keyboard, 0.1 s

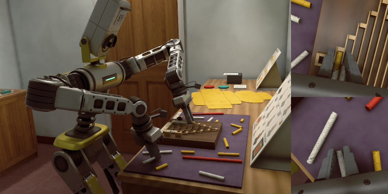R 7 431 917, 26 94 22, 64 0 -77, 17. L 178 396 1188, 31 94 -13, -37 0 -93, 22. Base. Camera 457, -1 23 97, 100 6 0

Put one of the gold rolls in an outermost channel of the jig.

R> x7 L> x1
